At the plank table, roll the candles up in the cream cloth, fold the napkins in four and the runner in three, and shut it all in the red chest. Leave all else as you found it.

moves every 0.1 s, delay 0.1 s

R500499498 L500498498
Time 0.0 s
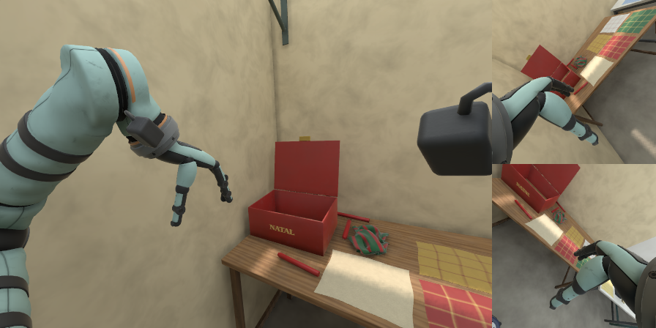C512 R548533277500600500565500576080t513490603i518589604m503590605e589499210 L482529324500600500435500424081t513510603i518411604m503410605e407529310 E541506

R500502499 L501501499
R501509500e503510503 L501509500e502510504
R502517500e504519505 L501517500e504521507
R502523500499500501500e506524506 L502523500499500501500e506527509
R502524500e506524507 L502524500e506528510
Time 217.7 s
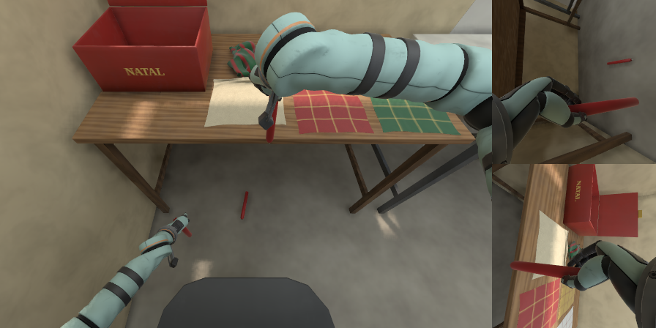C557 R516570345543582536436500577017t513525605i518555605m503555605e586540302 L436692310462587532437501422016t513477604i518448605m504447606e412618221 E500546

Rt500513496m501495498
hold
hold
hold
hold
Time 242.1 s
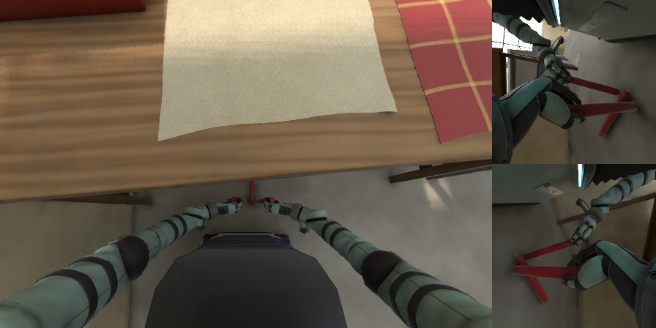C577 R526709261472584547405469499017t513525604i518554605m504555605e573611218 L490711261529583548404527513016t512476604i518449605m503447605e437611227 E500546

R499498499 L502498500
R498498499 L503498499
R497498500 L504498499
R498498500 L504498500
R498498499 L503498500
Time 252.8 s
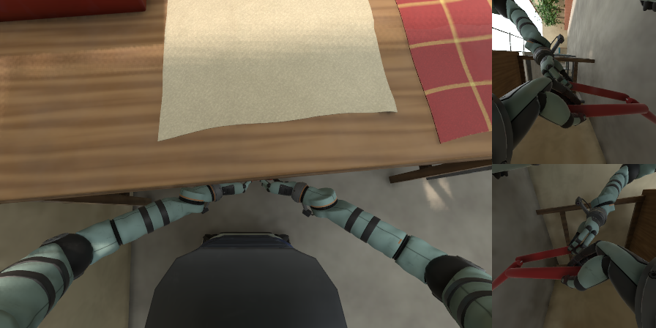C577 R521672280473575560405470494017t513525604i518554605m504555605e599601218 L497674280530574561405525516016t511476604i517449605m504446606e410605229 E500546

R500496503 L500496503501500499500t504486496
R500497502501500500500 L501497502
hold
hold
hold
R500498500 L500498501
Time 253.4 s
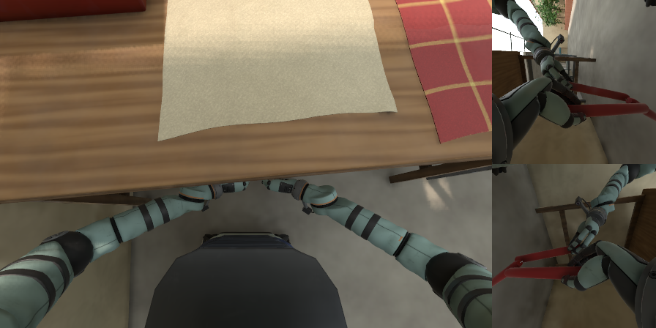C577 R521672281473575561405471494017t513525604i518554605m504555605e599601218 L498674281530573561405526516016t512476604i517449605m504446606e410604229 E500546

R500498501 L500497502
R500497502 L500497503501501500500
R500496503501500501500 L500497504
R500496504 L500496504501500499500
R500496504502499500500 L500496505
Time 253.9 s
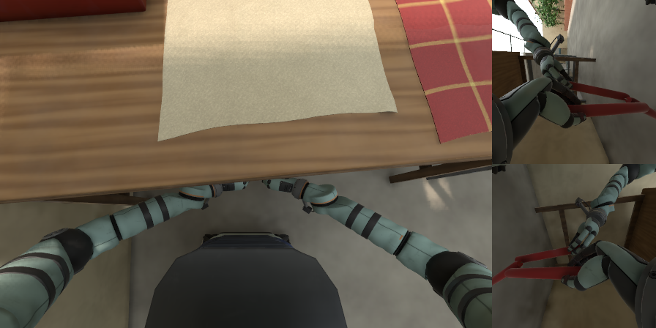C577 R521671282473574561405470494017t514525604i518554605m504555605e599601219 L498673283530573562405525517016t512476604i517449605m504446606e410604231 E500546

R500496505t503517495i499490497m499491496 L501496506502500499500
R500496505501500501500 L501496506
R500496505501500501500 L500496506501500500500
R500496505502500500500 L500497506501500500500
R500497505 L501497505
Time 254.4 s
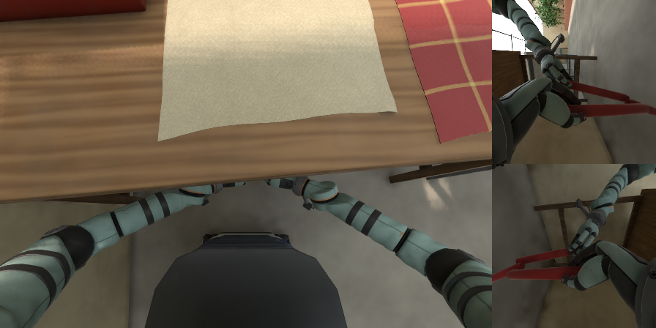C577 R521670285473573563405471492016t513525604i517555605m502555605e599601221 L498672287530571563405525518016t512476604i517449605m504446606e411604233 E500546

R500497505 L501496505502500499500t505487496m500510495
R500496505501500501500 L500496506
R500496505t502516495 L500497506
R500497504501500500500t499513496i500491497m501494497 L500498505501500500500
R500498503501500500500t498511497i500492498m501495498 L500498503t499486496
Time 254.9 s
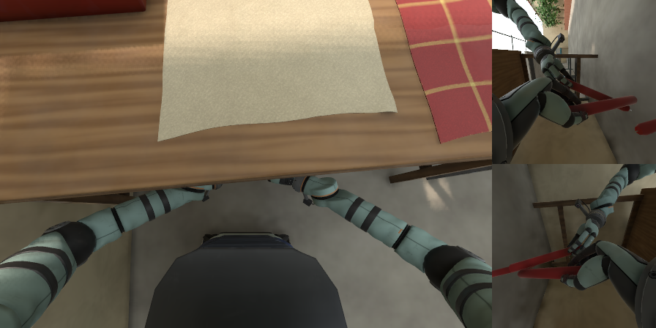C577 R521669288473572564405471492016t515525605i517555605m502553604e599601222 L498671290531570565405525518015t516477604i517449605m503448605e412604235 E500546

R500498502501500500500 L500497502501500500500
R500498501i500493498 L500497502
R500498501m501495498 L500498501
Lt498486496m501507497
hold
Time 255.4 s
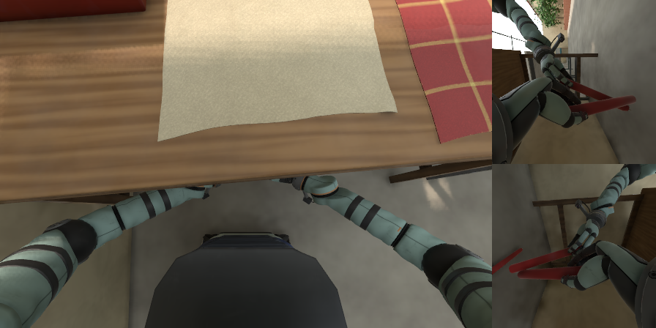C577 R521669289473571565405471492017t514525605i518554605m503554604e598601223 L498671291531569565405525518015t516477604i517449605m503448605e412604235 E500546

hold
hold
hold
hold
Rt498512496 Lt498486496
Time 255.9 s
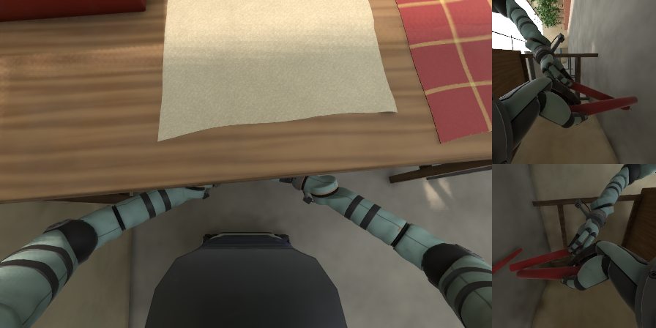C577 R521669289473571565405471492017t514524605i518554605m503554604e598601223 L498671291531569565405525518016t514477604i517449605m503448605e412604235 E500546

R500498499 L499498499
R502498497498500500500 L497498497499500500500
R504498495496500500500 L495498494498500500500
R506498494495500500500 L494498491497500500500
R507497492494500500500 L492498490496500500500
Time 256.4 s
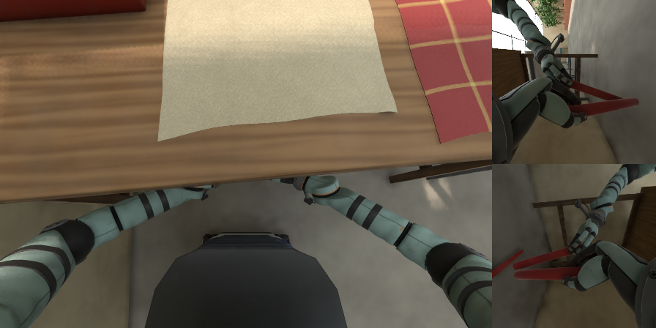C577 R523669288473574562405471493017t512524604i518554605m503554605e601599224 L497671289531571564405525518016t513477604i517449605m503447605e409603235 E500546

R508497492493500501500 L491498490496500500500
R508498492492500501500 L491498490496500500500
R507498492492500500500t502512497 L491498490496500500500
R508498492493500500500t502513497 L491498490496500500500
R508498492493500501500m500495498 L491498489496500501500
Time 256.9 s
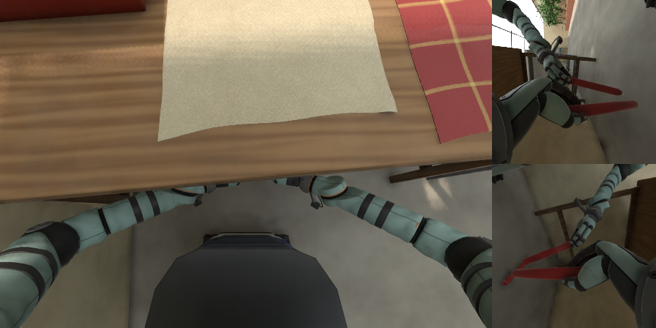C577 R527669283473582551405470497017t512524604i518554605m503554605e607594227 L492671284530576558405526515016t513477604i517449605m503447605e404600234 E500546

R508498492493500501500 L491498489496500501500
R508498492493499500500 L492498490496500500500
R507498492493499500500 L492498490496500500500
R505498493494500501500 L493498492497500500500
R504498495496500500500 L495498494498500500500
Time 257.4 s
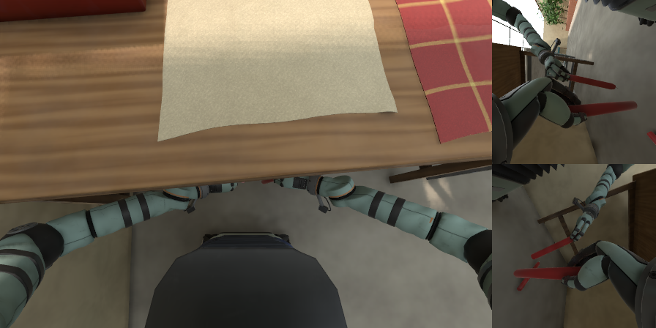C577 R531669278471587539405468501017t513524605i518554605m503554605e611589231 L487670278529580552404526513016t513477604i517449605m503447605e399597234 E500546

R502498498498500500500 L497499496
R501498499
Lt498486496i500506498
L500498500
L499499500
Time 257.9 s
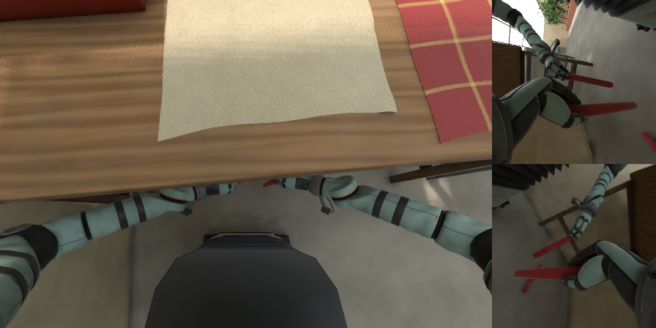C577 R532669277471588537405468502017t513524605i518554605m503554605e612589231 L486671277529581551404527513016t512477604i517449605m503447605e398596233 E500546

R499501498500500499500 L495502501500498501500
R497505497 L490505502499494502500
R495507497501500498500 L486507503499492503500
R494509496501500497500 L483510504499491503500
R494510495501500497500t501514496i499492498 L482511505499490503500
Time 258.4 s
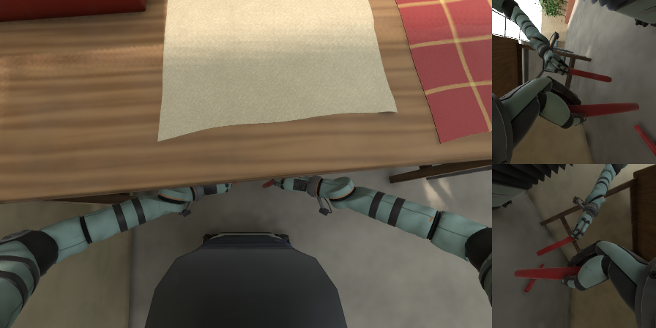C577 R530672276473589537404470502017t513524605i518554605m503554605e609591231 L481674278522583552403523504016t511477604i517449605m503447606e398598228 E500546

R495510494501500497500t501513496i499493498 L482511504499490504500t501486496
R495509494500500498500t501515495i499492497m501494498 L482510504499490504500
R495509495500500498500t501514496i500492498m501495498 L481510504499489504500
R494510495501500497500t501512496i500493498 L481511504499489504500
R494510495501500497500t501514496i500492498 L482511504499490503500
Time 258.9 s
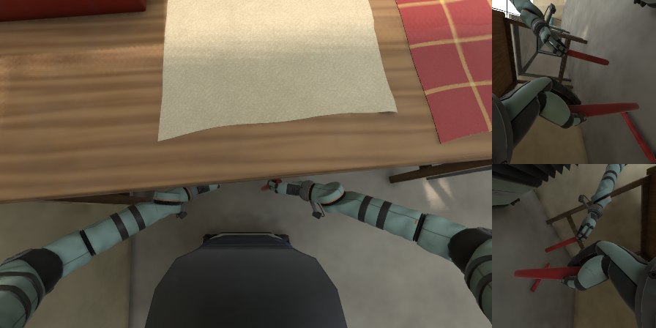C577 R528678274478590538403475502017t513525605i518554605m504555605e605595230 L470681281506585552403516484016t511477604i517449605m503447606e401601219 E500546

R494509495500500497500t501516495i499491497m500494498 L482511504499490504500
R495509495500500497500t501517494i499490496m500493497 L482511504498490504500
R495510495501500498500 L482511505499490504500
R495510495501500498500t501515495i499491497 L481511505499490504500
R494510495501500497500t501513496i499492498m501494498 L481510505499490504500
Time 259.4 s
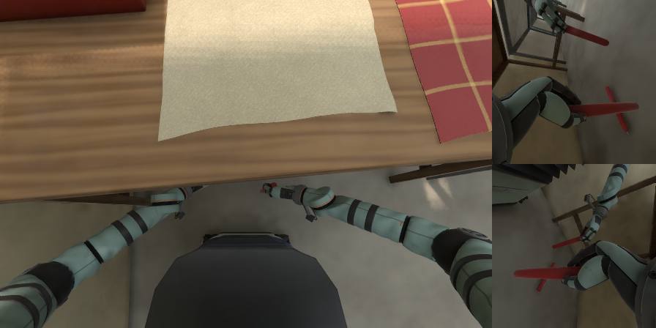C577 R525685271482590539402480501016t512525604i518554604m503554605e600599229 L459689284490587549407509465016t511477604i517449605m503447606e406604213 E500546

R494510495501500497500t501512496i500493498m501495498 L482510505499489504500
R495509495500500497500t501514496i500492498 L482511504499489504500t502486496
R495509495500500497500t501516495i500491497m500494498 L482511504499490504500
R496507496t501517495i499490497m500493498 L486508504499492503500
R497505497501500499500t501516495i499491497m500494498 L491505502499495502500
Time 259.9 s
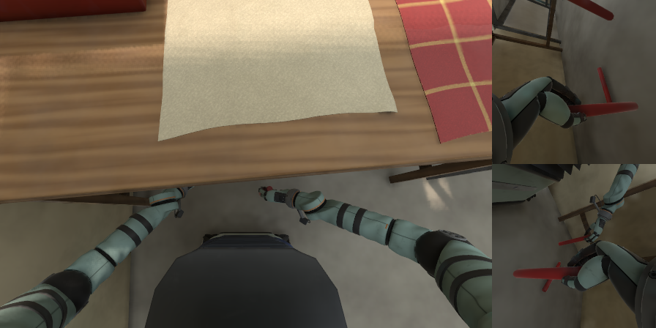C577 R522691269487591540401485501017t513525604i518554605m504555605e595602228 L448696287475587543415502448016t512477604i517449605m503447605e413607210 E500546

Rt501512497i499493498m500495498 L495502501
L499499500500499501500
hold
hold
hold
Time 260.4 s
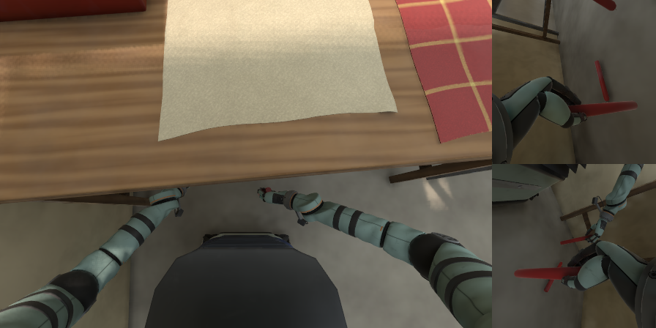C577 R521693269487591540401486501017t513525605i518554605m503554605e594603227 L446697287472587542417500445016t512477604i517449605m503447605e414608210 E500546

B503494500
B508483500
B513470500
B517459500
B520452501
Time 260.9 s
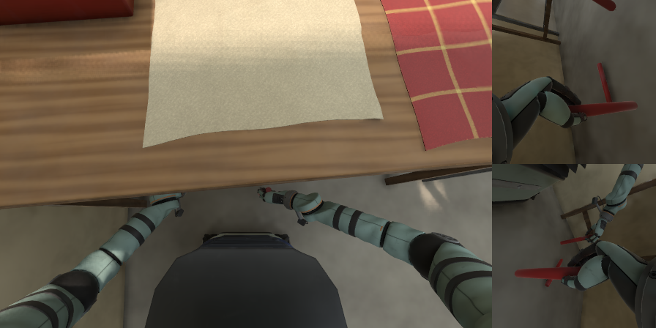C577 R522693269488591540401486501017t513525605i518554605m503554605e597603229 L447697287473587542417500445016t512477604i517449605m503447605e417608211 E500546

B522448501
B522446500
B522448500
B519455500
B515464500
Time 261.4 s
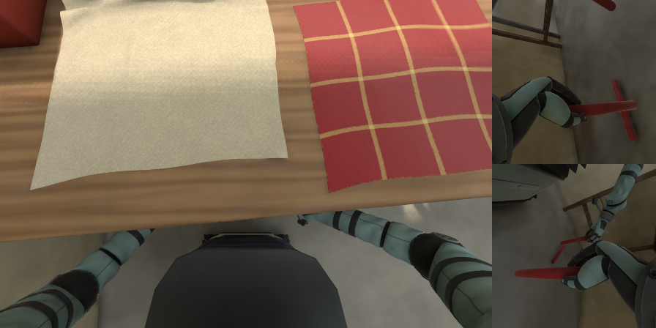C577 R521693269487591540401485501017t513525605i518554605m503554605e595603228 L446697287472587542417500445016t512477604i517449605m503447605e415608211 E500546

B511474500
R499498499 B505487500
hold
hold
hold
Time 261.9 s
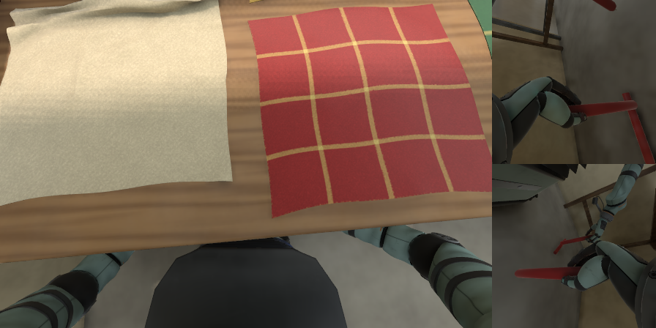C577 R521693269487591540401486501017t513525605i518554605m503554605e594603227 L446697287472587542417500445016t513477604i517449605m503447605e414608210 E500546

hold
hold
hold
L500500504502498500500
L500502509503495499500
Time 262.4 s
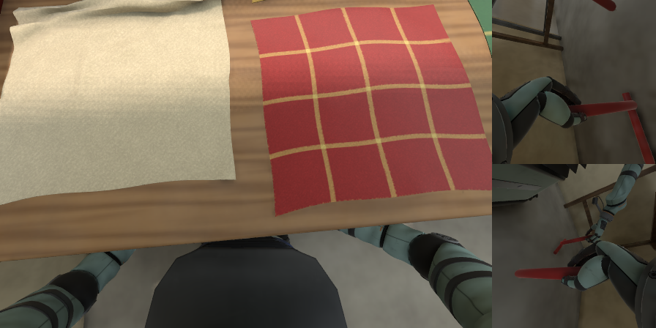C577 R521693269487591540401486501017t513525605i518554605m503554605e594603227 L446697288472586542417500444016t513477604i517449605m503447605e415608210 E500546

L500503512503493499500
L500504514504493500500
L500504514503495500500
L500503514502498500500
L499502515
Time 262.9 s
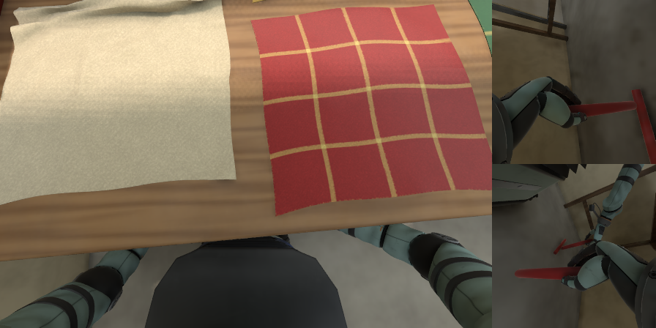C577 R521693269487591540401486501017t513525605i518554605m503554605e594603227 L446700295469585544423505436016t513477604i517449605m503447605e426611214 E500546

L498503515501500500500
L498505513
Rt500512496 L498508510501500500500
L499512506
L500513502
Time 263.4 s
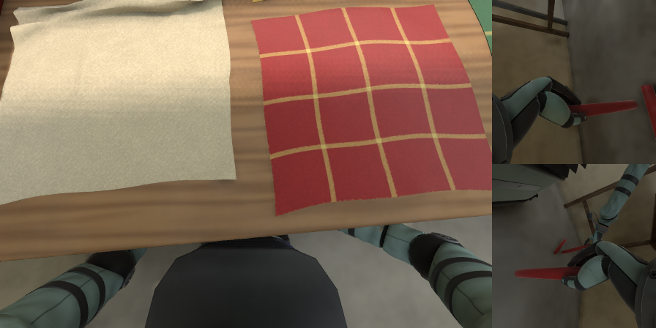C577 R521693268487591540401486501017t513525605i518554605m503554605e594603227 L445705302469584545423506437016t513477604i517449605m503447605e432611225 E500546

L500510500
L501506499
L501502499
hold
hold
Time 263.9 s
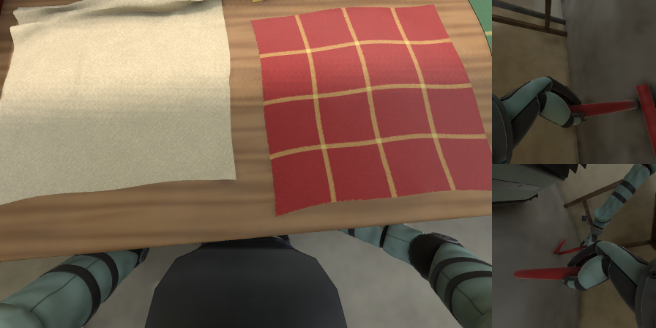C577 R521693268487591540401486501017t512525604i518554605m503554605e594603227 L445710302469584546423506437016t513477604i517449605m503447605e437610232 E500546

hold
hold
hold
L500497499
hold
